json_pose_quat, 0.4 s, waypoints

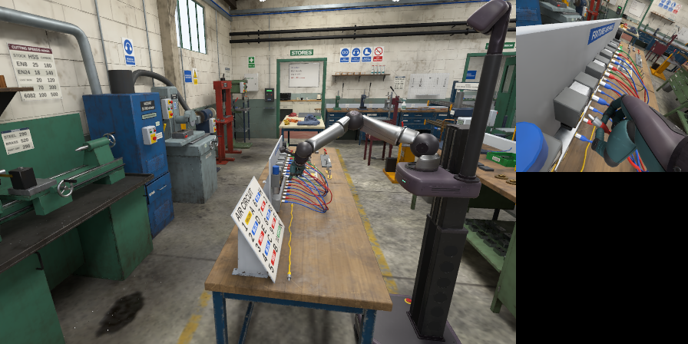R 678 -69 203, 29 -1 -96, -4 -100 0, 2, tips 21 34 106, 19 57 108, 6 46 62, -10 44 56, -22 42 51. Base. Camera 631 1364 709, 14 -94 -31, -99 -15 -2
{"arm": {"position": [0.678, -0.069, 0.203], "rotation": [0.003, 0.989, -0.021, 0.144], "gripper": 0.002, "thumb": [0.021, 0.034, 0.106], "index": [0.019, 0.057, 0.108], "middle": [0.006, 0.046, 0.062], "ring": [-0.010, 0.044, 0.056], "little": [-0.022, 0.042, 0.051]}, "base": [0.000, 0.000, 0.000]}

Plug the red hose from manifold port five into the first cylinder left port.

{"arm": {"position": [0.681, -0.069, 0.196], "rotation": [-0.007, 0.988, 0.053, 0.143], "gripper": 0.000, "thumb": [0.021, 0.044, 0.101], "index": [0.021, 0.047, 0.102], "middle": [0.006, 0.045, 0.061], "little": [-0.021, 0.042, 0.051]}}
